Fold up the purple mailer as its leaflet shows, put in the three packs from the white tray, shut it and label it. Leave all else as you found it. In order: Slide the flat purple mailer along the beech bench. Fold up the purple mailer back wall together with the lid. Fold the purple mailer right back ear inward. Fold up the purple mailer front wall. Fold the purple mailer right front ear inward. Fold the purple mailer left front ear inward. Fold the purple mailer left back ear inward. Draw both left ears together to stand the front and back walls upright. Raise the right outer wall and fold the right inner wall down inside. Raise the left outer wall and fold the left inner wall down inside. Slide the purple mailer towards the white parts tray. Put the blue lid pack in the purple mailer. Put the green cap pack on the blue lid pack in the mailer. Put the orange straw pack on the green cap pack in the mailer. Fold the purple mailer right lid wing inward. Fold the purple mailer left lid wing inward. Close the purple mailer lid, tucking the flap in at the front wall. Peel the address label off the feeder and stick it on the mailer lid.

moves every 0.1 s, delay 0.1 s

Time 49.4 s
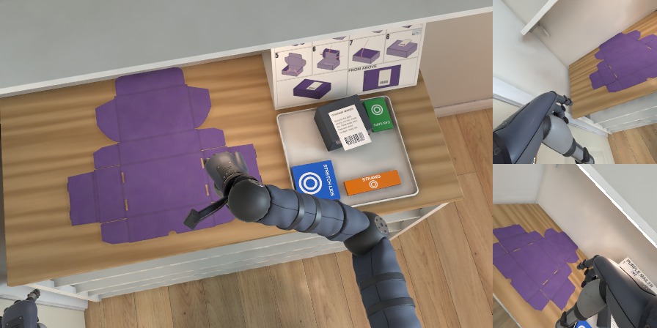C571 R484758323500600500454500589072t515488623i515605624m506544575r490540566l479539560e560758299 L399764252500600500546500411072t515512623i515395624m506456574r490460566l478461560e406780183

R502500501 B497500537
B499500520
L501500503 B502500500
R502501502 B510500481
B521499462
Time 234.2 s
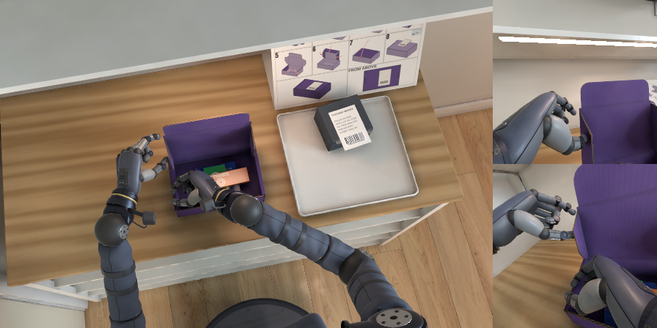C571 R456809332424563483477499597003t518532623i517557623m507544572r490540565l479540558e568809287 L450781353554558561526557422027t516481625i515422626m506457574r490460566l479461560e436814238

L501505506490511491500t501504500
L501504505494513491500t501503500
L502503505498515492500t501503500
L503502504500517493500
L503502504498514494500
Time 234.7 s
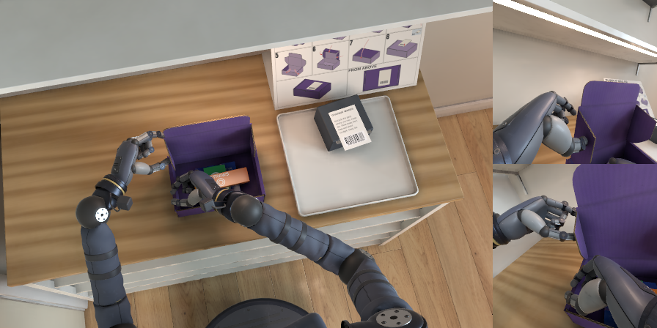C571 R456809332424563483477499597003t518532623i517557623m507544572r490540565l479540558e568809287 L451783354575554538514543411030t515484625i515422626m506457574r490460566l479461560e429808245

L503502503496511495500
L503502503495509496500
L503502503495508496500
L502502502496505498500t501500500
hold
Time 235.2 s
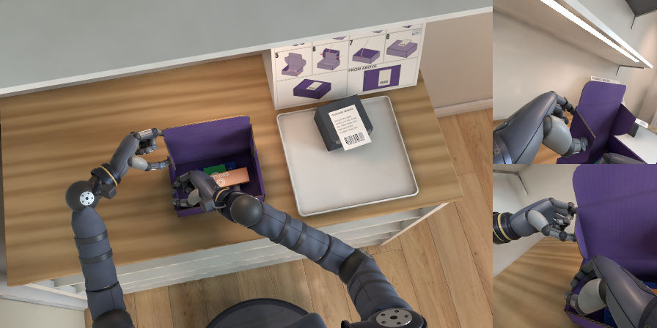C571 R456809332424563483477499597003t518532623i517557623m507544572r490540565l479540558e568809287 L453783354585550519500536407031t515485625i515422626m506457574r490460566l479461560e425804252

Lt501499499
hold
hold
Lt501499500
L501501502t502499500
L501501503
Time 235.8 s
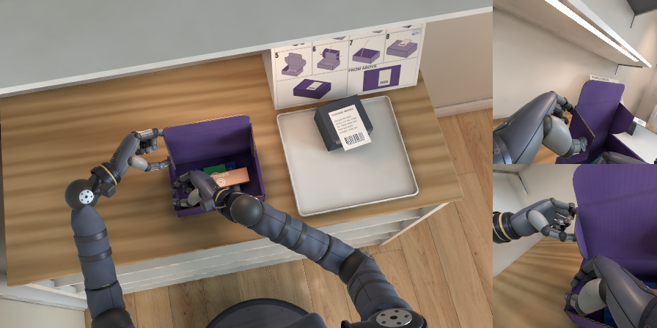C571 R456809332424563483477499597003t518532623i517557623m507544572r490540565l479540558e568809287 L453784354585550519500535406030t515485624i515422626m506457574r490460566l479461560e425803253

Lt501498501
Lt501498501
hold
hold
L501501502499500499500t500498500i500502500
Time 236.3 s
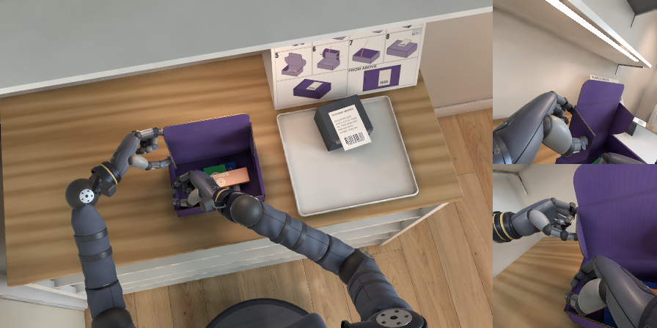C571 R456809332424563483477499597003t518532623i517557623m507544572r490540565l479540558e568809287 L453784355585550519500535406029t516484625i515422626m506457574r490460566l479461560e425803253

L503502503497500496500t499495500i500506500
L505504503495499492500
L506505504497497489500t500495500i500506500
L507505505500496487500t500495500i500501500
L507504505501496488500t500494500
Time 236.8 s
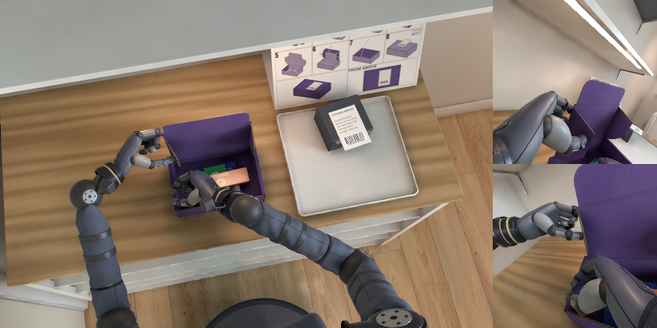C571 R456809332424563483477499597003t518532623i517557623m507544572r490540565l479540558e568809287 L456784356590540519506531405023t515480625i515427626m506457574r490460566l479461560e428804253

L505503505500495489500t500494499i501508499
L504503504499495492500t501494498i501510498m500500498r500500498l500500499e505506492
L504503504499495494500t501494498i501511498m500500497l500499498e499503492
L503503505497497496500t501493499r500500498
L503503505494499498500t501492499m500500498r500499498l500499498
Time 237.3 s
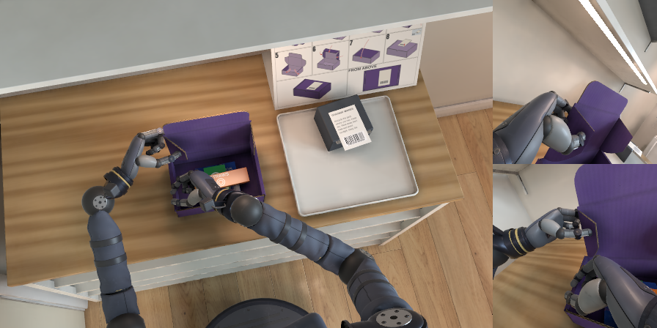C571 R456809332424563483477499597003t518532623i517557623m507544572r490540565l479540558e568808287 L458785358593525526518528406015t515475624i515433625m507457572r490460564l479461558e432808250

L503503505491500499500t501491498i501506499m500500498
L502502505490500498500t501490498i501507499m500500498r499499498l500500498
L502502505488500497500i501508498m500500498r499500498
L501503506487500497500t500491498i500509498r500500498l501500498
Lt501490498i501509498m500499498r500499498
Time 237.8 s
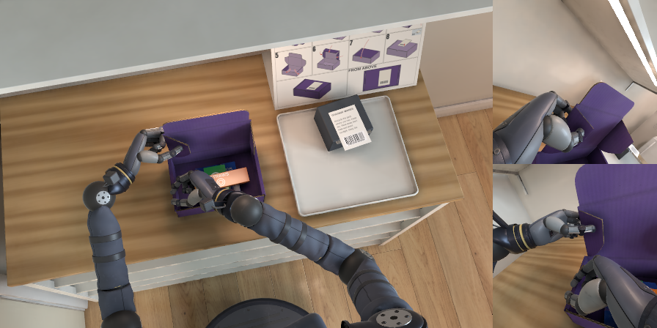C571 R456809332424563483477499597003t518532623i517557623m507544572r490540565l479540558e568808287 L459785359594526522520511402006t515469623i516439624m507457568r490459562l478460556e430806252

L501502502497500500500t501489497i501509498r500499498
Lt501489497i502510497l500499499
Lt500489497i501510497m500500499r500500498l500499498
Lt500489497i501510497m500500498r500499498
Lt500488496i501511496r500499498l500499498
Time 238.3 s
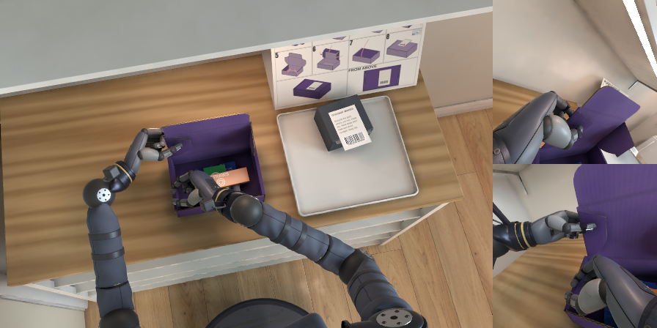C571 R456809332424563483477499597003t518532623i517557623m507544572r490540565l479540558e568808287 L459786360594526520520506402000t516463622i517445623m507456566r490458559l479459554e429805253

Lt500492497i501508497m500499497r500499498l500499498
L500501502t500493498i501506498r500499498
Lt501495498i501505498
L499501501t500498499i500502499m500501501r500500501l500500501
L498501499t500501500i500499500
L495501498t500502500i500498500
L493501498499500502500t500503500i500497500
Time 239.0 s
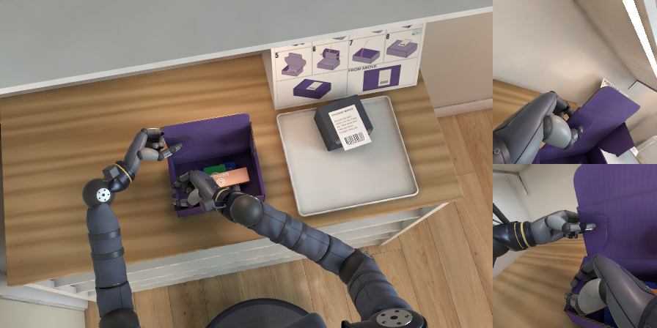C571 R456809332424563483477499597003t518532623i517557623m507544572r490540565l479540558e568808287 L459786360594526520519506402000t516464623i516444624m507456564r490457557l478458552e429805253

L490500497498499507500t500503500i500497500
R502507501 L488498497498499512500t499513501i499486501m500501503r500500502l500500501
R503501501 L486498496497499514500t499518501i499481501m500501507l501503503
R506493501 L485498496497499514500t499519500i499482500r500503504l500502503
R514487502e513493512 L482499495498500509500t500510500i500493500m499500506r500502504
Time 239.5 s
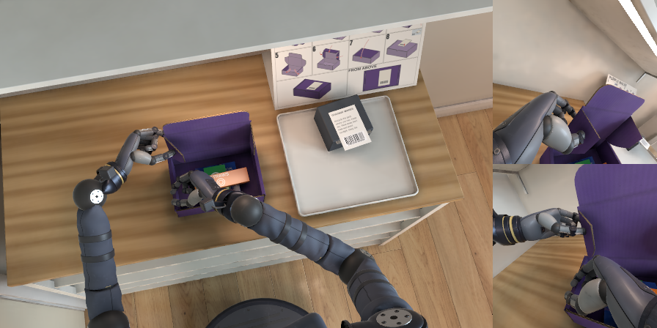C571 R457809332425564482477500597005t518531624i516559624m507544572r490540565l479540558e568808288 L453786358589540520520505402019t515477624i515429625m507457567r490457559l478459554e422802252

R522483501e522491513 L481496494499500505500t500501500r500500503l500500502
R532485501t500498500i500502500m499500502r500500501l500499501 L486484495499500509500t500497501i500502501m500499503r500499503
R539488502 L493469497499501515500r500500502l501500502
R546493503 L498462499498501519500i500501500
R550495504l500500501 L501462501498501520500t500499500r500501501l500500502
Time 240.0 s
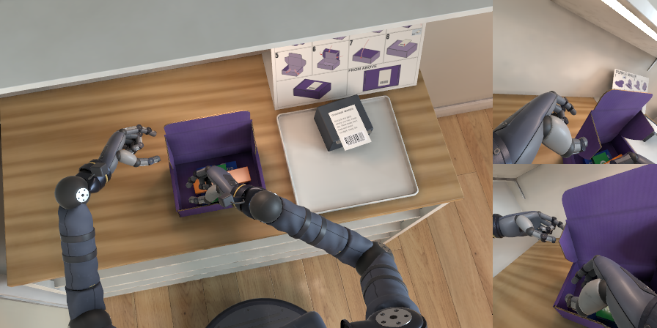C571 R470802333425564483477500597012t515528624i515566625m506544574r490540566l479539559e580805291 L445780355580557519519507402030t515485625i515422626m506456574r490459564l478460557e414795253

R551495505 L505465503498501520500r500501501
R551496505 L510469505498501520500
R550496506500499501500e552479491 L518473509498501520500r500500501
R550498508e551475489 L524476512498501519500l501501501
R547501512499500503500e546475487 L529479513498501519500
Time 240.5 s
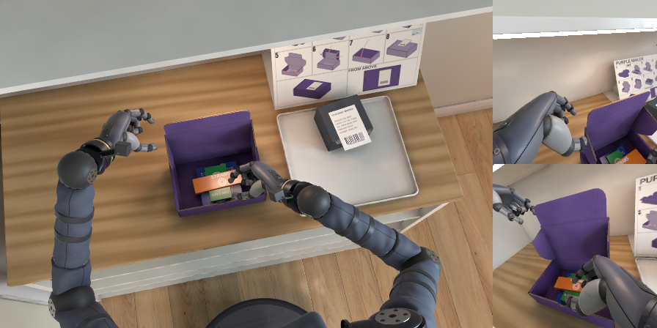C571 R497799336425564482477500597013t515527624i515566625m506544574r490540566l479539560e606798287 L448763357554583515514509401029t515484625i515423625m507456574r490460566l478460559e409778267

R541504515499500505500 L531481513498501519500
R529507519499500505500 L534483513498501519500
R517508521499500504500 L537486514498501518500
R504508521 L543491514498501517500
R496509518499500501500 L550496512498501516500e533469526
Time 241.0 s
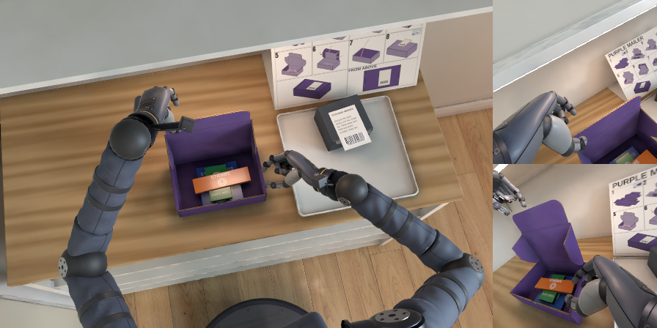C571 R515801344421558481477500597013t515527624i515566625m506544574r490540566l479539560e623788282 L464754364522597511509509401029t515484625i515423625m507456574r490460566l479461560e419761284

R490510512 L555499511499501515500e534470522
R490511506 L552500510499500513500e538474519
R493507502 L533501506500500508500e527485512
L512500502
hold
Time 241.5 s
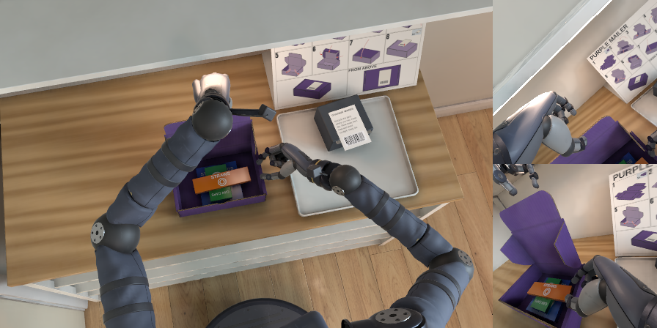C571 R512806350420557481477500597013t515527624i515566625m506544574r490540566l479539560e618791285 L488753370498600508506508401029t515484625i515423625m507456574r490460566l479461560e437748296

hold
hold
hold
R501501500 L501500499
R501500500
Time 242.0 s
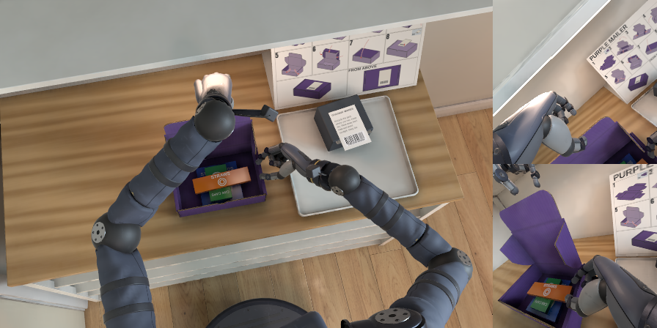C571 R511806350420557481477500597013t515527624i515566625m506544574r490540566l479539560e618791285 L488753370498600509506509401029t515484625i515423625m507456574r490460566l479461560e437748296

hold
R500500500
hold
hold
R501501500t500490500i500510500 L501510502
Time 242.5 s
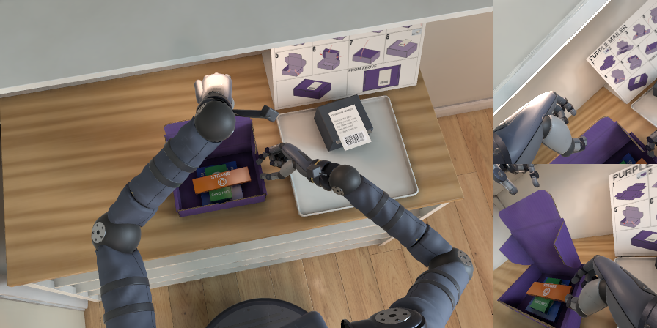C571 R512806350420557481477500597013t515527624i515566625m506544574r490540566l479539560e618791285 L488753370498600509506509401029t515484625i515423625m507456574r490460566l479461560e437748296

Rt500489500i500511500 L502520504499500500500
R502502500 L502524504
R502502501 L502522503
R502502500 L501520501
R501502500 L500519500
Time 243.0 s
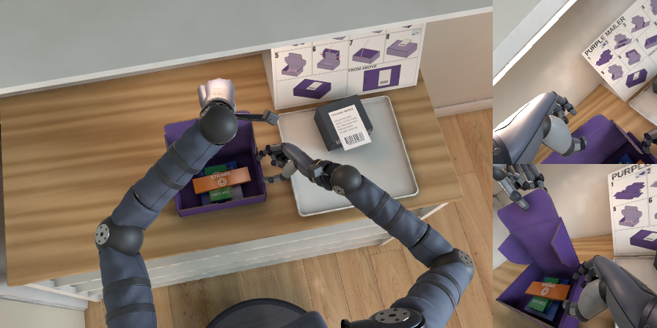C571 R513807350420557481477500597029t515517624i515577625m506544574r490540566l479539560e618791285 L489763371498600508506508400029t515484625i515423625m507456574r490460566l479461560e437753295

R500506499 L499517500
R499510499 L499515500
R499512500 L500513500
R500514500t499500501 L500512501
R499514499t497501501i498501501 L500509502
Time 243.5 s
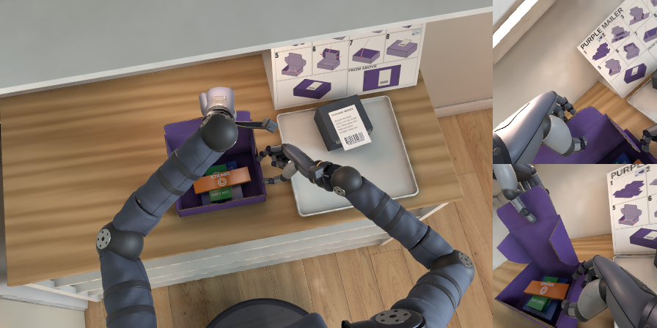C571 R513809350420557481477499597029t518516624i517577625m506544574r490540566l479539560e618791284 L489771371498600508506508401029t515484625i515423625m507456574r490460566l479461560e436758293

Rt497503500i498498500 L499504502
Rt497508499i498494499m501500497r500500498l500500498
R498513499499501498500t497510499i498491499r500500497l501500497
Rt497509499i498493499m500500497
Rm500500497r500500497l501501497
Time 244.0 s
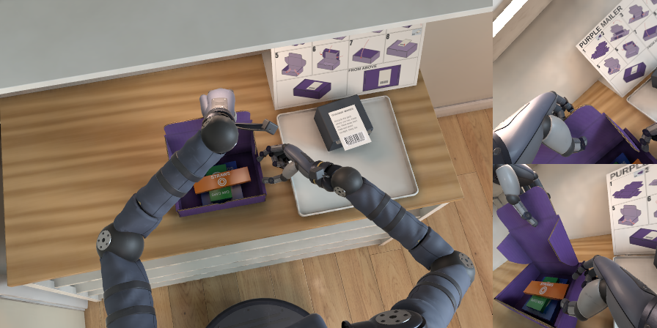C571 R513809351419556482477498597025t520519624i518575625m507544572r490540564l479539558e619791284 L489773371498600508506508401029t515484625i515423625m507456574r490460566l479461560e436759293

Rt496502500i498496500m500500497r500500497
Rt496499500i498498500m500500497l500500498
Rt495498500i497499500m500500497r500501498l500501498 L499501502
Rt495497500i497500500m500500499r500501499l500501500 L498501503
Rm500500501r500501501l500500501
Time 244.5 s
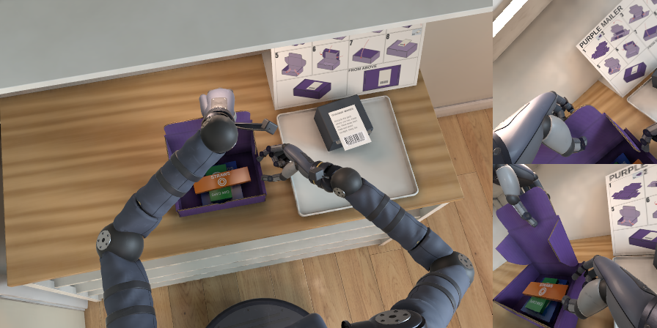C571 R513809351419556483478497597022t520522624i518574625m506544568r490541560l479540554e618792284 L489773371498600508506508401029t515484625i515423625m507456574r490460566l479461560e436759293

Rt495496501i497501500m500500503r500500502l500499502
Rr500500502l500499502
Rm500500502r500500502
Rm500500502l501500502 L499500500504500500500t500491500i500508500
Rt495495500r500500502 L499500498511500502500t500488500i500511500
Ri497502500 L500500496516500503500t500488500i500512500
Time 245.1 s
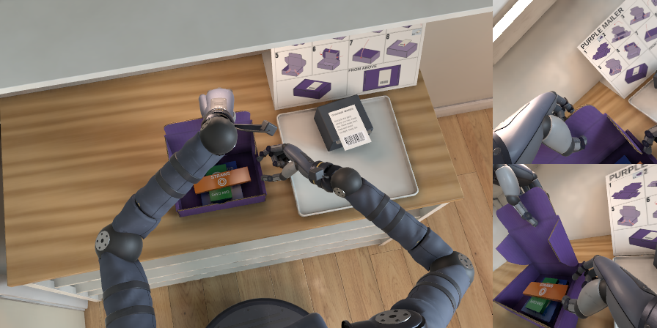C571 R513809351419556483478497597022t520522624i518575625m506544571r490541563l479540557e618792284 L489772371498599513506513401024t515480625i515426625m507456574r490460566l479461560e436760293

Rm500500501 L500501495518500504500t500502499i500512500
L500502495518500504500t500498499i500507500e485512489
L500503495518500504500t501486496i501508497m500500499r500501499l500500499e486512489
L500505495518500503500t502469491i504518491m500500497r500500497l500500498e487515488
L500506496519500503500t504455482i506530482l501500497
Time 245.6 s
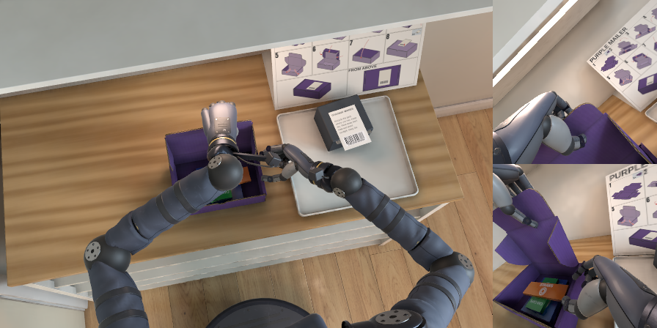C571 R513809351419556483478497597023t520522624i517575625m506544572r490541564l479540558e618791284 L489772368491590543504544410014t515478624i516442624m507456574r490459565l479461559e429766288

L500505497519499504500t505457481i505526484m500500497r500500497
L500502497519500504500t505463482i503517490m500500497r500500497l501499497
L500503497519500503500i504518490m500500497
L500504497520500503500i504519489m500500497r500500497l500500498
L500505497519500504500i505520487m500500497l500500498e495513489
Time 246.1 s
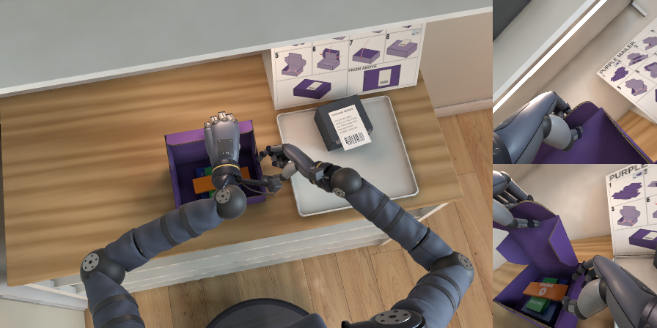C571 R513809351419556483478497597023t520521624i517575625m506544572r490541564l479540558e618792284 L489773366486570570500571429000t515465623i518453619m507455569r490458562l479460555e425775282

L499506498519500504500i505521486m500500497r499500497l500500498e496511490
L499507499519500504500t504467483i504520487m500500497l500500498e498512490
L499507500519499504500t504468484i504519488m500500497l500499498e500513491
L499507501519499504500t504470485i504519488m500500497r500499497
L498507501519500504500t504467485i505523486
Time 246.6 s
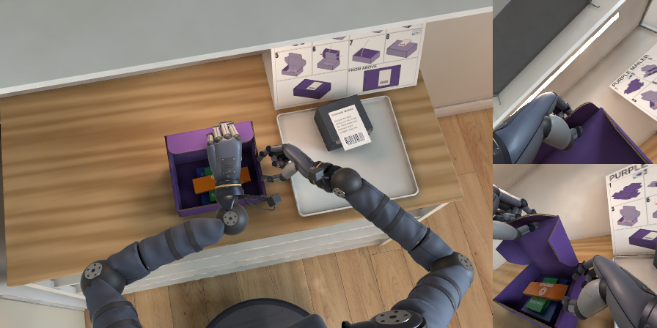C571 R513809351419556483478497597023t520521624i517575625m506544572r490541564l479540558e618791284 L490773365482542589495590457000t515464622i518452620m507455565r489457559l479460553e423781276

L498507501519500504500t504468486m500500498l500499499
L498507501519500504500t504470487i505523486r500500498
L498507502519500504500t503473489i504521488
L498507502519499504500t503478491i504518490l500499499e508502503
L498506503515499503500t501482493i503515492
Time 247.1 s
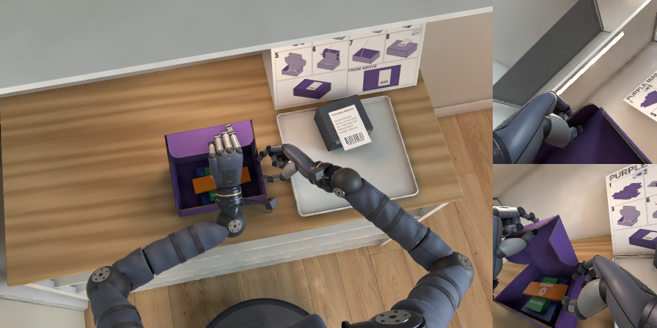C571 R513809351419556483478497597023t520521624i517575625m506544572r490541564l479540558e618791284 L490774364481509598488599488000t515462623i517450622m507454564r490456557l478459551e425786274

R499513498 L498504504508499502500t500486495i502512494
Lt500489496i502510495r500501498
Lt500490497i502512495
hold
Lt500488496i503513494
L498503504
L498503504498499499500t500494498i501506497r500500499
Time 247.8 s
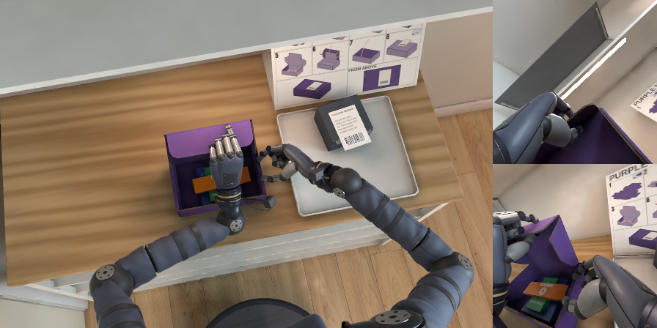C571 R513809351419556483478497597023t520521624i517575625m506544572r490541564l479540558e618791284 L490774363480499598486599498000t515464624i517451623m507455563r490456556l478458550e427786275

L497501504492499498500t500499500i500499500r500500501
L497500503487499497500t500502500i500498500r500500501
L498499503485499497500t500503500i500497500r500500501
L499499503484500497500t500504500i500497500r500500499
L500499502484500497500t500508500i499490501m500501503r500501501l500501501
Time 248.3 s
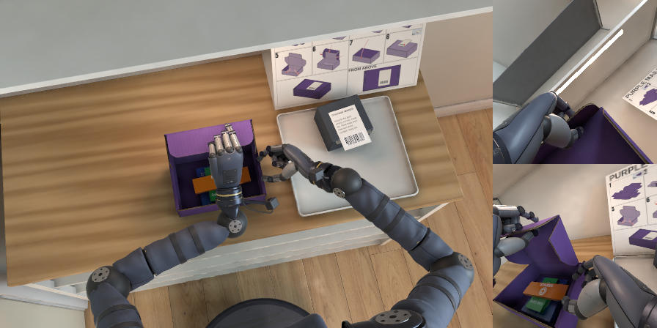C571 R513809351419556483478497597023t520521624i517575625m506544572r490541564l479540558e618791284 L490774364480518596490597480000t515466624i517448623m507454563r490456557l478458551e425786274

L501499502483500496500t500515500i498477502m500501505r500502503l501502505e498494504
L502499502482500496500t500522500i498471502m499502510r500503506l500502504
L502499502484500497500t500526500i499470501m499501506r500502507l501502506
L501500501487500497500t500521500i500479500m500500506r500500505
L501500501489500497500i500488500m500500503r500501505l501500504
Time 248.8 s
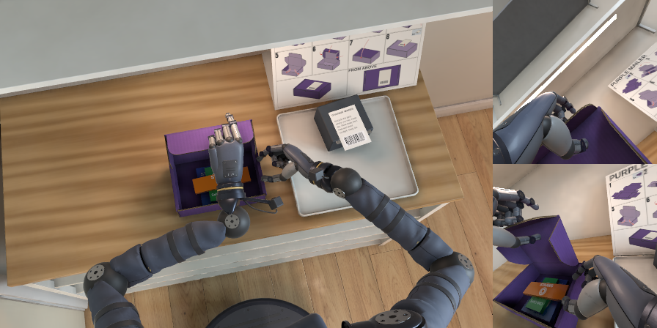C571 R513809351419556483478497597023t520521624i517575625m506544572r490541564l479540558e618792284 L491774363482547586496587452042t515492624i515414625m506456571r490459563l478461556e424784275

L501500502489500498500i500495500l500500502
L500499502490500498500m500501502r500501501l500500502e500492506
L500500502490500498500
L500499502490500498500
L501499502490500498500m500500501
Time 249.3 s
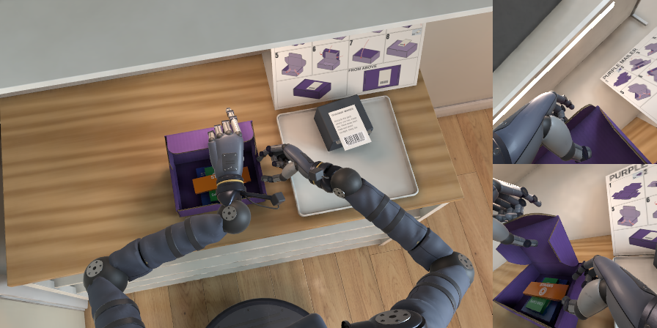C571 R513809351419556483478497597023t520521624i517575625m506544572r490541564l479540558e618791284 L491774363484563576499576436054t515501624i515406625m506457574r490460566l478461560e425780278

L501499502488500497500
L501500502485500497500
L501500503482500496500
L501500503481500496500e507486512
L501501503482500496500m500500499
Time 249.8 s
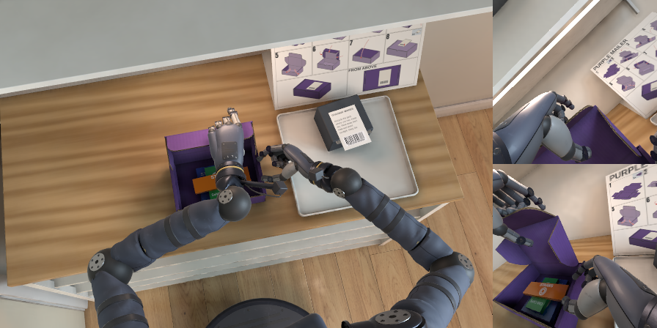C571 R513809351419556483478497597023t520521624i517575625m506544572r490541564l479540558e618791284 L492774362489582556503557418054t515501624i515406625m506456575r490460566l478461560e428777282

L501502502482500496500
L501503501483500497500
L502503501484500497500
L502504501484500497500
L502504500485500497500
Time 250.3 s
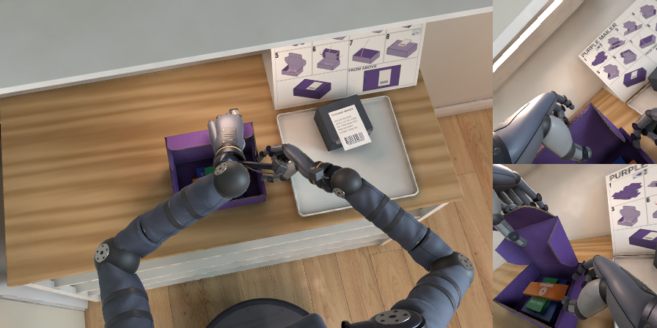C571 R513809351419556483478497597023t520521624i517575625m506544572r490541564l479540558e618792284 L493775361494596528505528404055t515501624i515406625m506456574r490460566l478461560e433771287

L502505500486500497500
L502506500486500497500e506488507
L501505501489500498500e501488505
hold
Lm500500501
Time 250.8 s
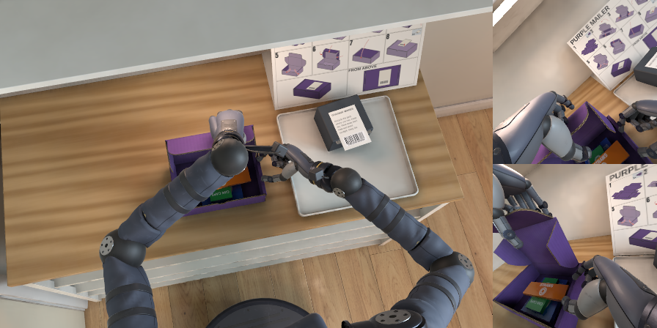C571 R513809351419556483478497597023t520521624i517575625m506544572r490541564l479540558e618791284 L494777360499600506506506400054t515501624i515406625m506456574r490460566l478461560e436766291

hold
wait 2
L503503483e488494498
L507505464500499500500e478487497
L507507462e480487497
L505509470e486492497
